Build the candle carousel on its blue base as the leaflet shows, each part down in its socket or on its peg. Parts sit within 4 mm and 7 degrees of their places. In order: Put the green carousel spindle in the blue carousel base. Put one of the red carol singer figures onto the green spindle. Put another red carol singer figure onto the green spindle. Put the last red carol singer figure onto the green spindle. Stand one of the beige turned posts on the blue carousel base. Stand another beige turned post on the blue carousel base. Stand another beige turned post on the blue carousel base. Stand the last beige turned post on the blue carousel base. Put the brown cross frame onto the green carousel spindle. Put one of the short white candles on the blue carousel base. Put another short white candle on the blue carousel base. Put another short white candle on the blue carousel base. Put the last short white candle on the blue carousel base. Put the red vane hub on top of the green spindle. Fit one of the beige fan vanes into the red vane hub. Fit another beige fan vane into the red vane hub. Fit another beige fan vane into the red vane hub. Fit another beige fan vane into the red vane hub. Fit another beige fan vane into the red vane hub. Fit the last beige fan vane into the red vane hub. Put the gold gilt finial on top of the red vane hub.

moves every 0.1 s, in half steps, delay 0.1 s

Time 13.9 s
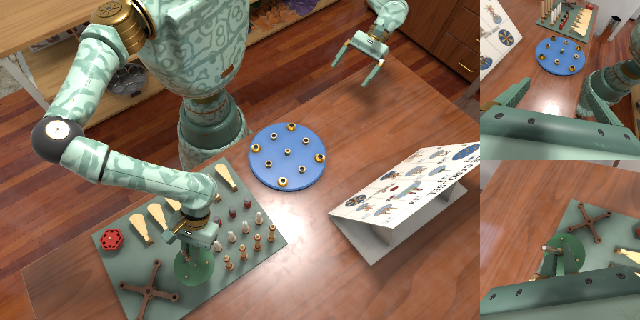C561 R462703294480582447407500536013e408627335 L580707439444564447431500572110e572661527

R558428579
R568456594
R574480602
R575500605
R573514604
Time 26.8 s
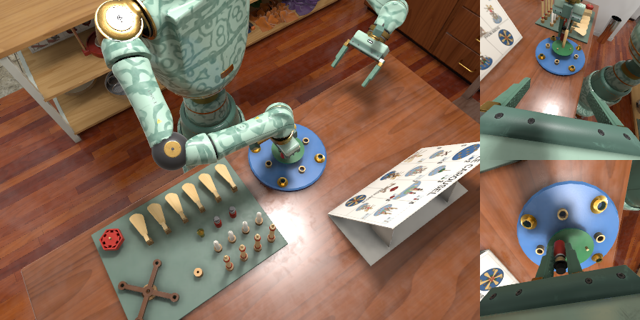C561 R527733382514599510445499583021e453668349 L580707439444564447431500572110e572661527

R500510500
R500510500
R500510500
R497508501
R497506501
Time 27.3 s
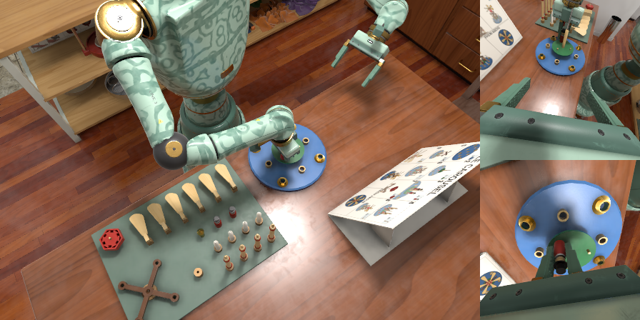C561 R527736382514599510445499583021e453670350 L580707439444564447431500572110e572661527

hold
hold
R500500500
hold
R500500500500498500510
R499500502500498500509
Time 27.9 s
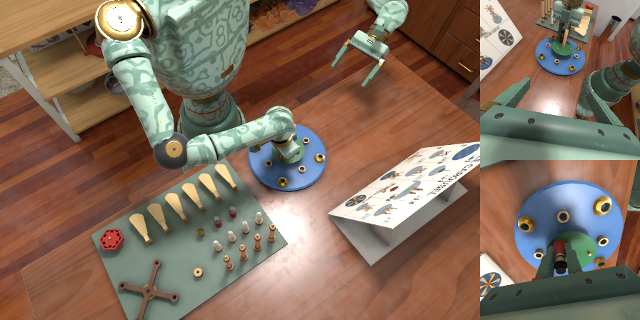C561 R527736382514599510445499583021e453670350 L580707439444564447431500572110e572661527

hold
hold
hold
hold
R500486500
R500470500
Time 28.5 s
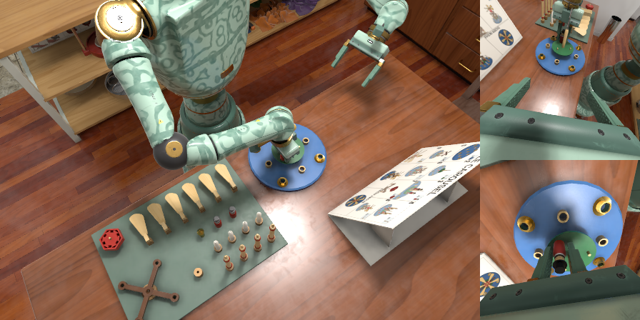C561 R527736382513599510444499583030e453670350 L580707439444564447431500572110e572661527

R500450500
R498436496
R488436486500502500500
R473448470498504503500
R446478442493508512500
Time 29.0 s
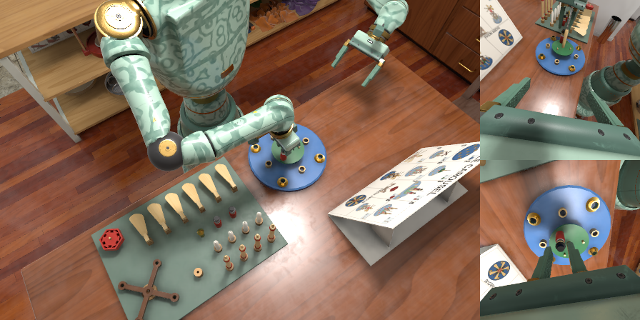C561 R525722380514599510445500584030e452663346 L580707439444563447431500572110e572661527

R423506417489512519500e448480474
R408522404487518525500e444484476
R403528401485520529510e449480479
R402528398484520530500e456480483
R403528401486518531500
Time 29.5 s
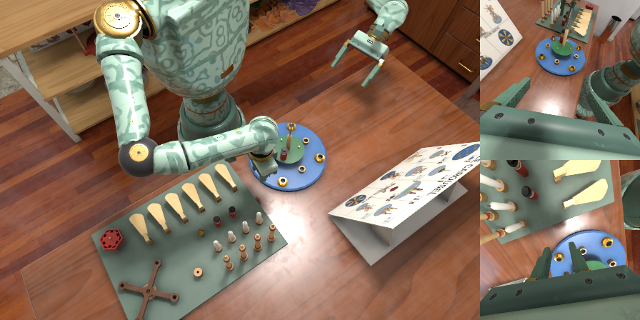C561 R501726354492600497459499591040e437656338 L580707439444564447431500572110e572661527

R410530412488516528500
R425530426492512521500
R451530450496508511500
R472528472
R488516488
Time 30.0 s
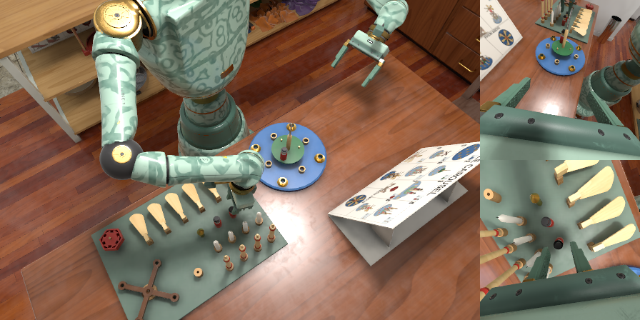C561 R485734338476597493468499595040e430655337 L580707439444564447431500572110e572661527

hold
hold
R500500500499500502500
hold
hold
hold
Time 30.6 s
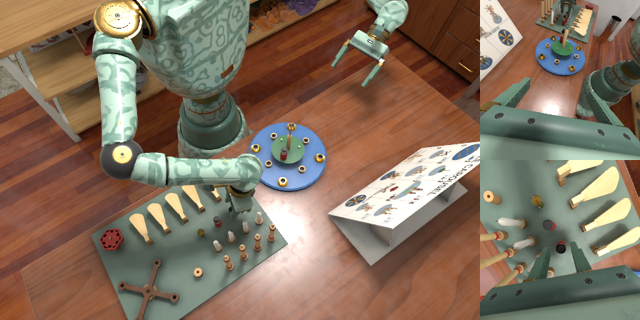C561 R484734337475597493468499595040e430655337 L580707439444564447431500572110e572661527

R499516502
R501534503
R499544502
R497548501
R500544500
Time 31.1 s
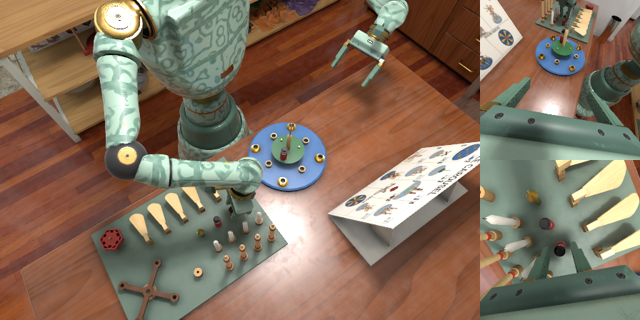C561 R484742337475597493468499595040e432660339 L580707439444564447431500572110e572661527

R500534500
R499518502
hold
hold
R498498499500500500460
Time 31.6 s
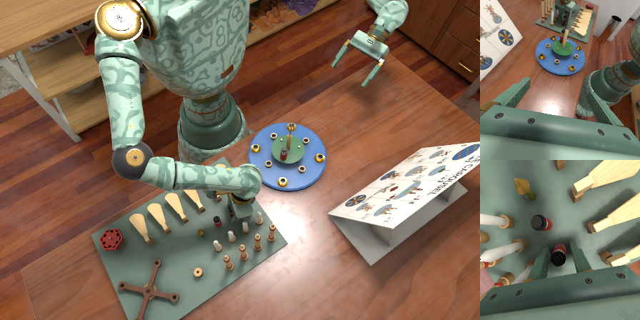C561 R484748337475597493469499595040e433662340 L580707439444564447431500572110e572661527

hold
R500500500
hold
hold
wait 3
R500488500
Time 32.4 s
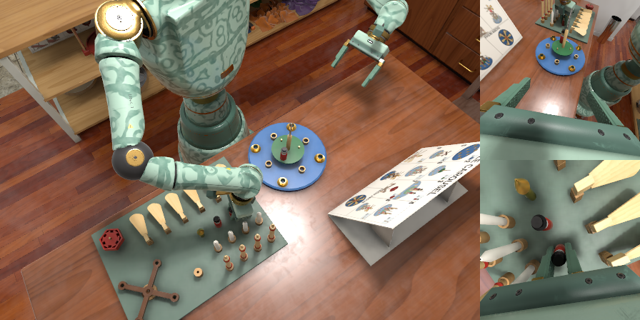C561 R484748337475597493469499595021e433662340 L580707439444564447431500572110e572661527

R500472500
R500450500
R501430503
R506404506
R512386512
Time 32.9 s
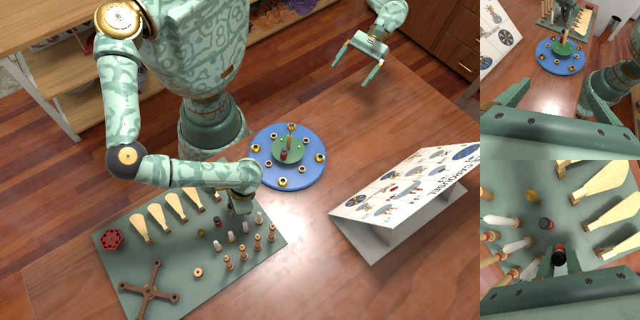C561 R485736338476597492468500595021e430654337 L580707439444564447431500572110e572661527

R519380518
R527378525
R535382535
R543390544
R555400553
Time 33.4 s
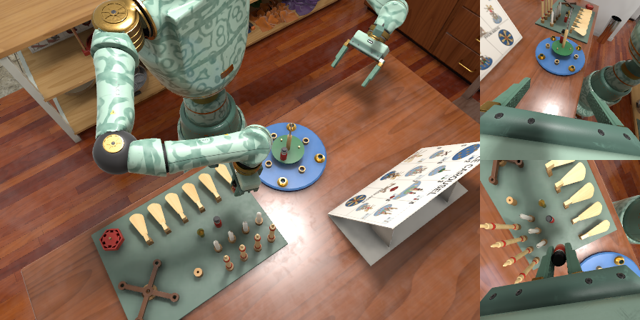C561 R491704344475597492468500595021e436638334 L580707439444564447431500572110e572661527

R566410562e572464512
R574422572
R580436577501500498500
R582452581501502498500
R585466585
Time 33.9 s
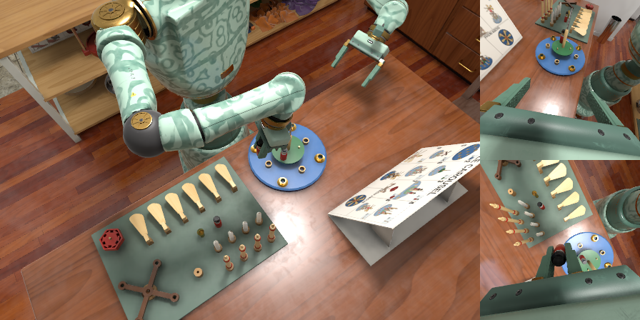C561 R510683362475597492469500595021e459630341 L580707439444564447431500572110e572661527

R585490585
R584516582501500498500
R573552573e574544563
R561582562e558566560
R545604545
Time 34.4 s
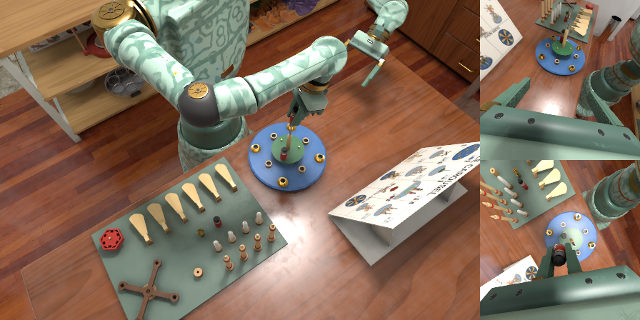C561 R532688383474596493469499595021e482636358 L580707439444564447431500572110e572661527

R533618531
R521624519
R512622512
R505608508
R501592503
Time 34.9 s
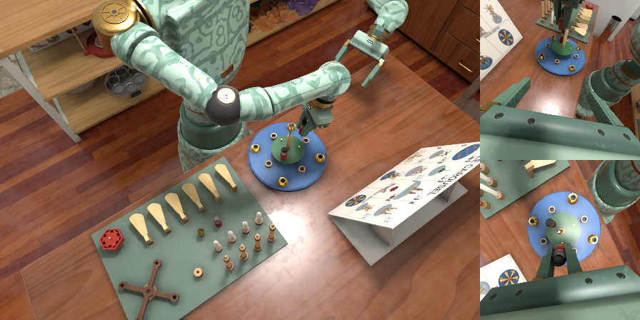C561 R539715390475596493469499595021e486651367 L580707439444564447431500572110e572661527

R500570500
R498548499
R498526499
R498508499
R498502499
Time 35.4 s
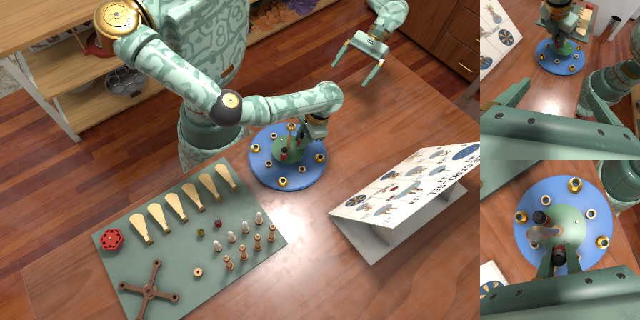C561 R540732391476597493469499595021e486660373 L580707439444564447431500572110e572661527

hold
hold
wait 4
R498500499
R497504501500498500500
R497508501
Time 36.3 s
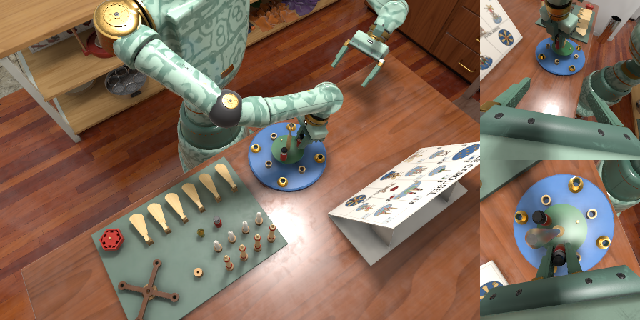C561 R539732391476597493469499595021e486660373 L580707439444564447431500572110e572661527

R500510500
R500510500
R499510502
R499508502
R500508500
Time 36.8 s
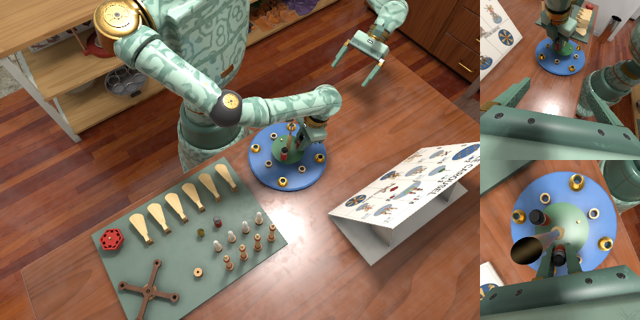C561 R539735391476597493468499595021e486662374 L580707439444564447431500572110e572661527

R500508500
hold
hold
hold
R498498499502500501510
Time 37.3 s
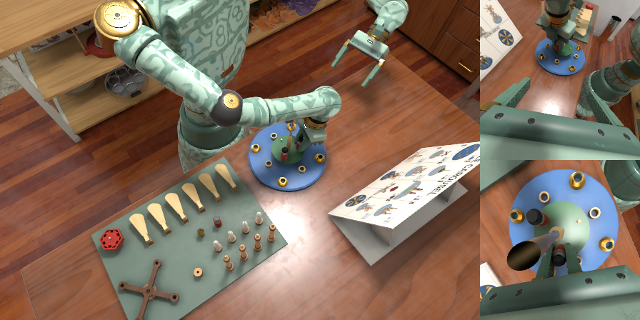C561 R539736391476597493468499595021e486662375 L580707439444564447431500572110e572661527

hold
hold
hold
hold
hold
R499486502
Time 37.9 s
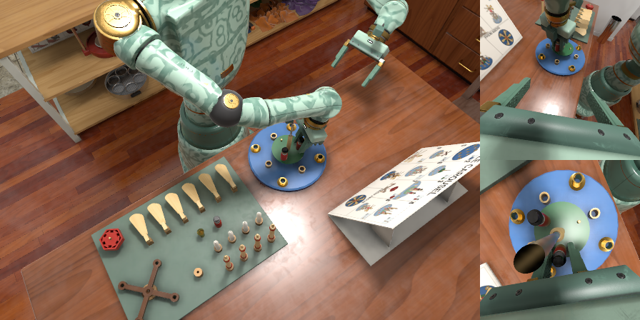C561 R539736391475597494468498595031e486662375 L580707439444564447431500572110e572661527

R500470500
R500450500
R500432500
R498412496500500500500
R494396494
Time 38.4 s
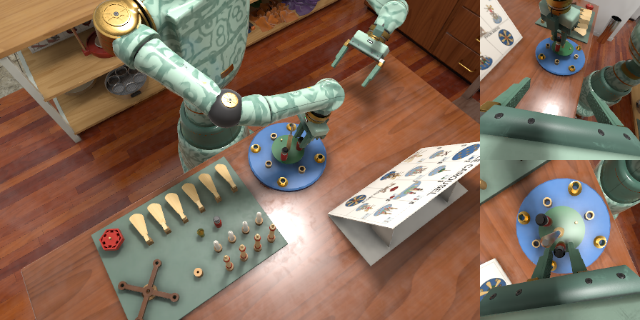C561 R539724390476597494468498595031e486654369 L580707439444564447431500572110e572661527

R488384486500500500500
R478380478500496500500
R463388464502482501500
R450402452501468503500
R433426437499456502500
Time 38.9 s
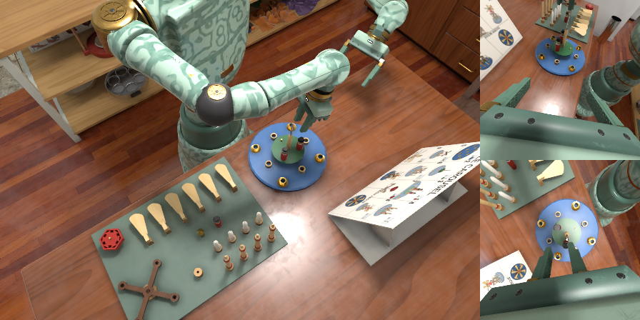C561 R533694384477597491460499591031e479633355 L580707439444563447431500572110e572661527

R420452427499446502500e419452433
R414480421499442502500e408470436
R413500419499442502500e400482441
R413518419499440502500e392490447
R414528421499440502510e387498456
